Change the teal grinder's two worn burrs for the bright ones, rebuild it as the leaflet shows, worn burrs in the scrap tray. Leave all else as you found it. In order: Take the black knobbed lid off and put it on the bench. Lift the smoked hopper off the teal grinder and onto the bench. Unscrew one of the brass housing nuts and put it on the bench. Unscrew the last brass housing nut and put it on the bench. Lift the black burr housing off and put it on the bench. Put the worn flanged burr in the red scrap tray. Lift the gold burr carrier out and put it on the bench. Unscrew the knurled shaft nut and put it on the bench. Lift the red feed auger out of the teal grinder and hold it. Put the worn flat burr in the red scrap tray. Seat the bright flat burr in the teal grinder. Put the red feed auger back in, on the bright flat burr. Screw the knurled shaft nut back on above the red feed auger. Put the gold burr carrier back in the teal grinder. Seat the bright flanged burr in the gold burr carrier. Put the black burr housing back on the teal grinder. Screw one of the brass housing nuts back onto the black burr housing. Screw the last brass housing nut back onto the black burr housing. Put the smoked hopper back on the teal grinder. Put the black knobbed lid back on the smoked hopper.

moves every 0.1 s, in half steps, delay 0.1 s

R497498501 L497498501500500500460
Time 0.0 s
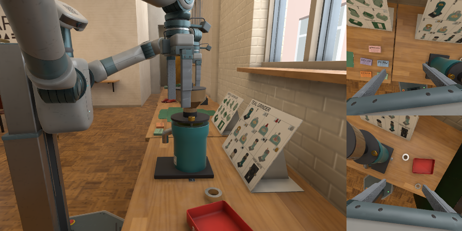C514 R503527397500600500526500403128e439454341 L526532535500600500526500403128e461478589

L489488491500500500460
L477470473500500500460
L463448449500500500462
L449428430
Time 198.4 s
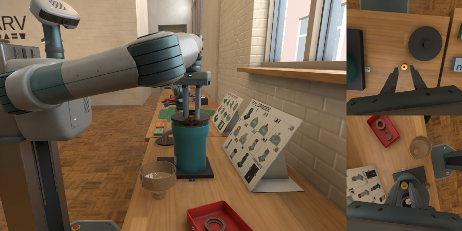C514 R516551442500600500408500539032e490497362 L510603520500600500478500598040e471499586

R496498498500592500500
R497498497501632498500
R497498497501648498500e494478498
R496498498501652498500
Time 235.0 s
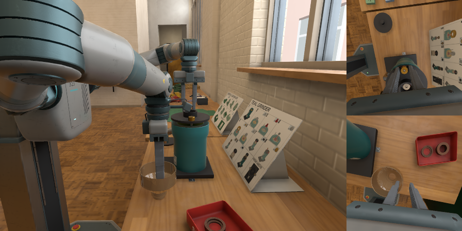C514 R489581394500600500506500400035e458492317 L516552475500600500599500513032e487486555

L499498502500346500500
L497498503500346500500
L499498502500360500500e490468493
L497498501500432500500
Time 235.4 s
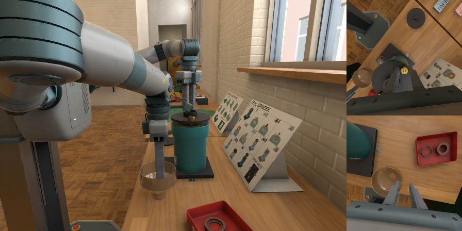C514 R489581394500600500506500400035e458492317 L516552475500600500557500582032e485481554

L497498501500518500482
L497498501500588500500
L499500502500622500500
L497500501498634499500e511532505
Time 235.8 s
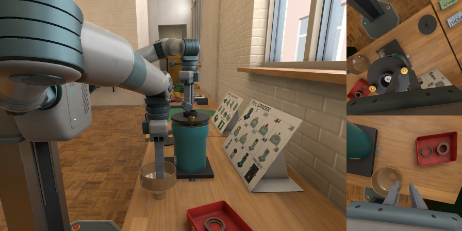C514 R489581394500600500506500400035e458492317 L516552475500600500545500589023e485480554

L497500501498638499500
L497500501498640499500
L497500501500640500500
L497500501500640500500
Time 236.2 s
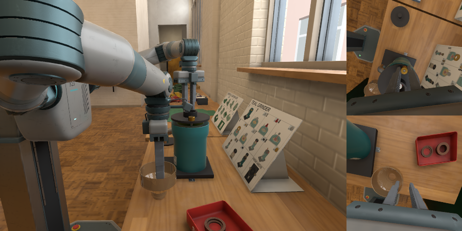C514 R489581394500600500506500400035e458492317 L516552475500600500593500537023e486485555

L497500501500640500500e509530499
L497500501500640500500
L497500501500636500500
L497500501500614500500
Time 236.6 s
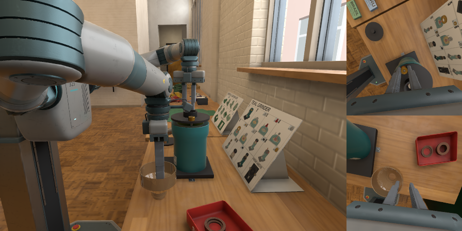C514 R489581394500600500506500400035e458492317 L516552475500600500593500464023e487489555

L497500501500586500500
L497500501499564502500
L497500501499554502500
L497500501499550502500
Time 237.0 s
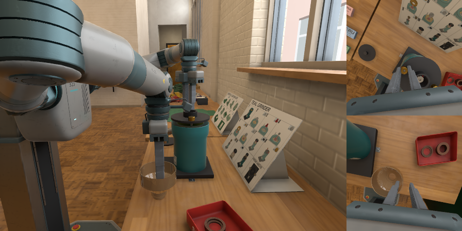C514 R489581394500600500506500400035e458492317 L516552475500600500562500422023e488492555

L497498501500500500500
hold
hold
hold
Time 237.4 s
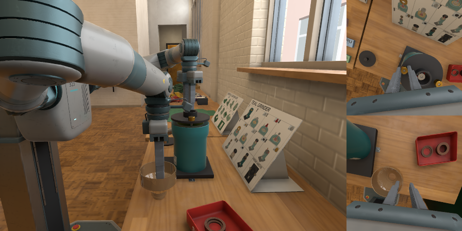C514 R489581394500600500506500400035e458492317 L516552475500600500554500416023e489493555

hold
R497500503 L499498502500508500500
R491512507 L499498502500546500500
R484526513 L499498502498584499500
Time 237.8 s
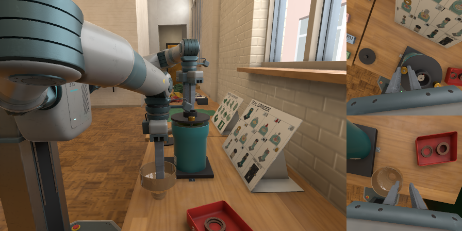C514 R489581394500600500506500400035e458492317 L516552475500600500557500418022e489493555

R485542511 L499498502498582499500
R488550508 L499498502499556497512
R494554504
R495550502 L497494501
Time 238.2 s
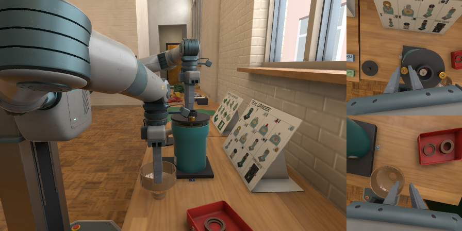C514 R487587395500600500506500400035e460494318 L516552475500600500524500403034e489496555

R497536503 L497468503e497482497
R497518501500500500465 L493440512e490464502
L477430544500502500500e475460533
R497498501 L459438585500504500500
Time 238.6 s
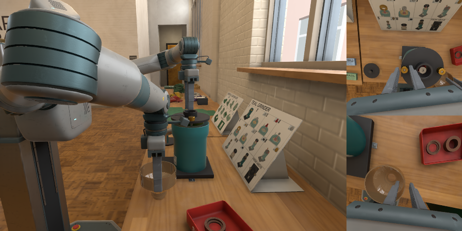C514 R487593395500600500506500400023e462498319 L516549475501600500519500402034e488493555

L445460618500506500500
R499496502 L440478635499506502516
R499494502 L438492641501506503500
R499486502 L438498641501506503500
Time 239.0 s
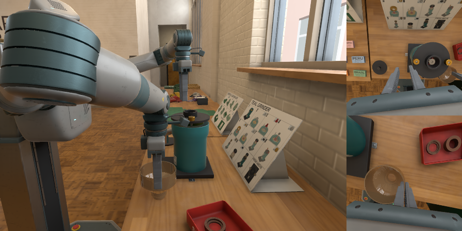C514 R487593395500600500506500400004e461499318 L510541490501600499517499401043e481490569

R499462502e495474502 L436508640502508501500e414526620
R497430501 L436520640502508501500e406532618
R499394502500502500500 L436542634502508501500e402540612
R498368504 L442564625501508503500
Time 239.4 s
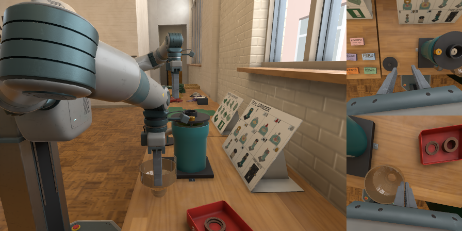C514 R487589395500600500506500400004e461496319 L501542511501600500513499401050e468494588

R500352504 L449590609501508503500
R502346505500502500500 L458608593501510503500
R503344508500504500500e472426510 L467624573502510501500
R506344511e477424518 L472634555500510500500
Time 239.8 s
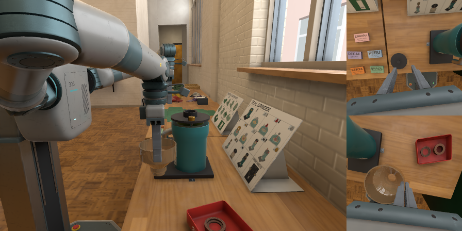C514 R487568396500600500506500400004e456485318 L493554529500600499508499400050e453503603

R507344518500504500500e483422525 L478642541500510500500
R511346524e490424535 L484646528500508500500
R519350536e500426546 L490648518501508498500
R527360549500502500500e513428560 L493644510501508498500
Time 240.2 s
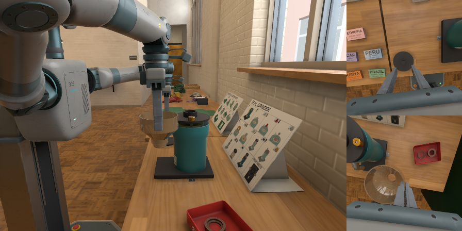C514 R488544398500600500503500400004e452473321 L489575537500600500503500400050e445514609

R541386572e534434582 L496622505
R556416593500502500500e553442601 L497596503
R567450613500502500500 L497560501500502500500
R575474624501504498500
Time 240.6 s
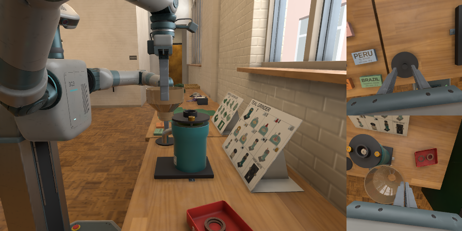C514 R494525408499600500503500400004e456462332 L489596538500600500500500400050e444522610

R578490629
R578498629e572488631
R571504619
R562510605501502498500
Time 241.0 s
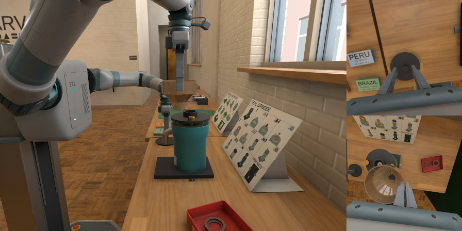C514 R506522427499600499501499400004e468458352 L489600539500600500499500400050e444524610

R548520581
R535526556
R521522533
hold
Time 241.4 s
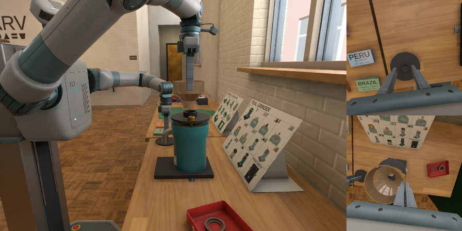C514 R515524442499600499500499400004e475459367 L489600539500600500499500400050e444524610

hold
R500500500503500499500
hold
hold
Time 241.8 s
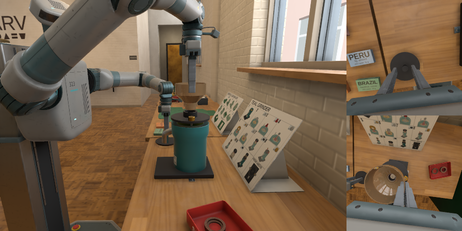C514 R517526444500600499500499400004e476460369 L489600539500600500499500400050e444524610

hold
hold
R495496496 L497498497
L498498495
R496496494
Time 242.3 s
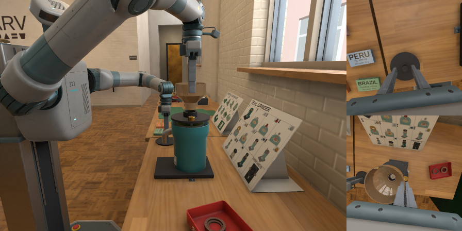C514 R517526444500600500500500400004e476460368 L489600539500600500499500400050e444524610

hold
R497498497
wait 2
R496500498
R496504498
R496508498
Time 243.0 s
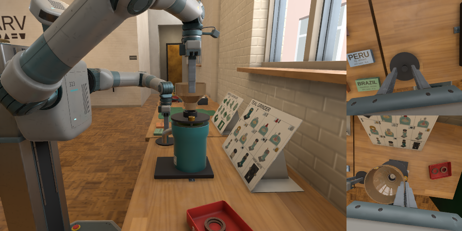C514 R516526444500600500500500400004e476460368 L489600538500600500499500400050e444524610

R497510497
R497510497
R497512497
R499512497
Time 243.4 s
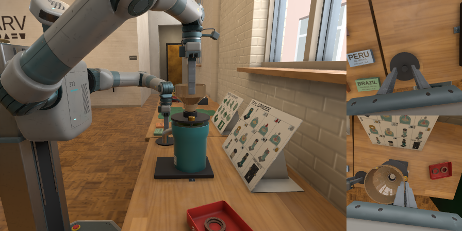C514 R516528443500600500500500400004e477461368 L489600538500600500499500400050e444524610

R498512499
R499512497
R497512497
R497512497
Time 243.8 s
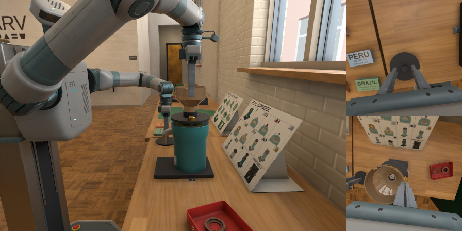C514 R516530444500600500500500400004e477462367 L489600538500600500499500400050e444524610

R497510497e503502503
R497508497
hold
R498504499498500499500
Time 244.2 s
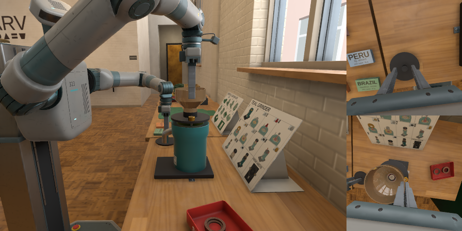C514 R516532443500600501500501400004e477462367 L489600538500600500499500400050e444524610

hold
hold
R499498497500500500500
hold
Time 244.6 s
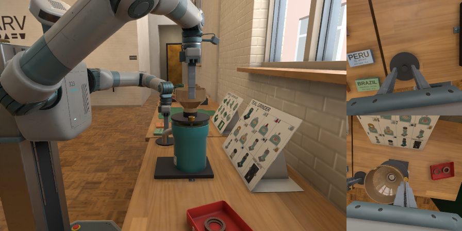C514 R516532443500600501500501400004e477462367 L489600538500600500499500400050e444524610

hold
hold
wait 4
R496498498500500500530 L496500498
L493514497
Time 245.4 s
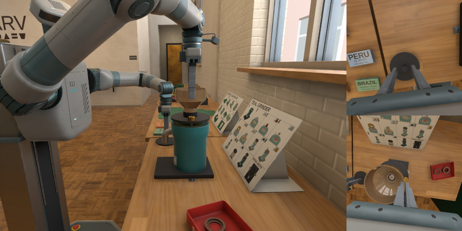C514 R516532443500600501500501400004e477462367 L489600538500600500499500400050e444524610

R496494498 L488530497501500498500
R498472499498500499500 L488544497
R496444494 L492546499
R484422476 L496534498
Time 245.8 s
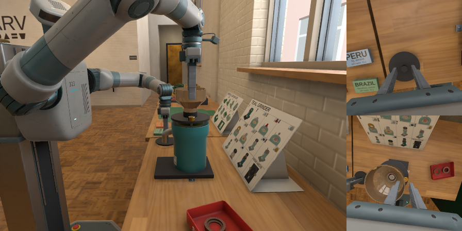C514 R516531443500600501500501400034e477462367 L488604538500600500499500400050e444526610

R469414450 L498520499500500500463
R450432418e449472430 L499504497
R435456392500500500540
R426478377500500500540
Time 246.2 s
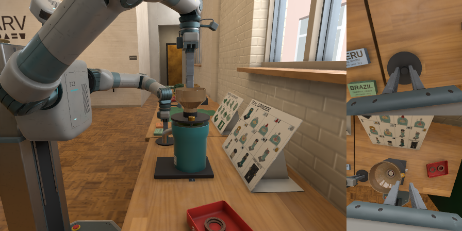C514 R513519438500600500500500400034e472457362 L487608538500600500499500400023e444528610

R422490371500500500540 L498496499
R422496371499500502540e430516379 L498494499
R421498370499500502540e424522383 L498486499
R421500370499500502519e421528386 L498464499
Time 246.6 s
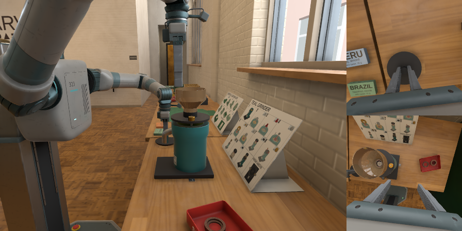C514 R502517419501600500500500400109e461457344 L487608538500600500499500400022e444528610

R421500368e417536388 L498436499
R422500371 L499402497
R425500376 L499376497
R436500394 L498360495
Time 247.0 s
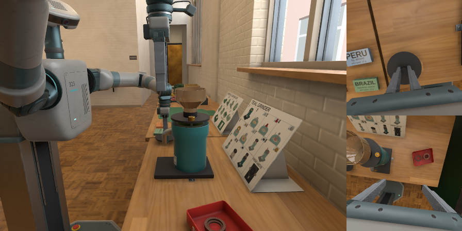C514 R490517399501600501500501400128e448462325 L487600538501600500499500400022e443525610

R450500418e457532453 L499354493e511438496
R467500449e465522465 L500352489e515436489
L504352486e521434487
L505352483e528436480
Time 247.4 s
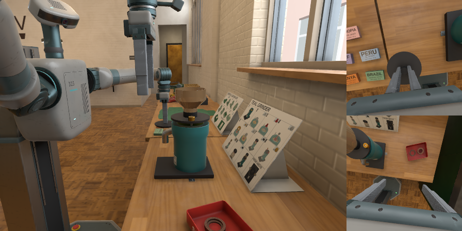C514 R482517385500600500500500400128e438468314 L487579537501600500499500400022e444516610

L505352478e533436475
L506354470e538430468
L509356463
L513360455
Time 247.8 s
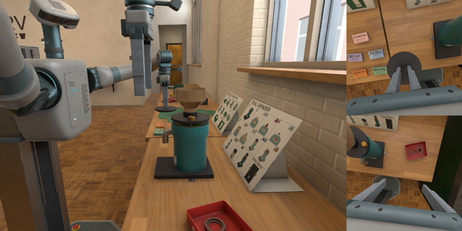C514 R481517384500600500500500400128e437469313 L489556534501600500499500400022e448506607

L517362446e543404446
R498498499 L519370436e538388438
L523374425e535378428
L528388410e543390416
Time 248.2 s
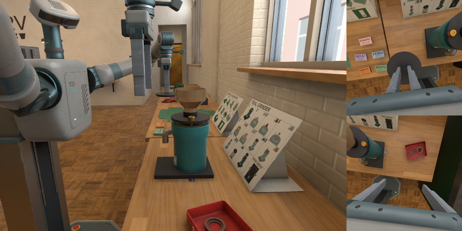C514 R481517384500600500500500400128e437469313 L491535526500600500499500400022e455492599

L533400397e543392405
L538422386e549406395
L542440377e554424388
L545462369e563446383
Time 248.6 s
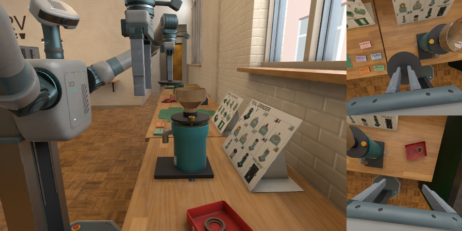C514 R481517383500600500500500400128e437469313 L496519511500600500499500400022e462474585

L546478363e565462378
L546490361e564472375
L546496361e561480372
L546500361e556486369
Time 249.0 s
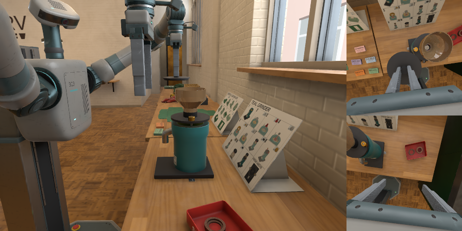C514 R481517383500600500500500400128e437469313 L504514491500600501499501400022e471466566

L547502366499498497500
L541506378
L536510396
L528518420
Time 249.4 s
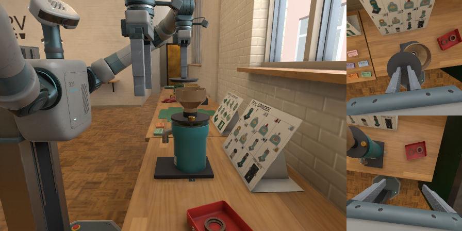C514 R481517383500600500500500400128e437469313 L511514469500600501500501400022e479464546

L519526445
L512522468
hold
hold
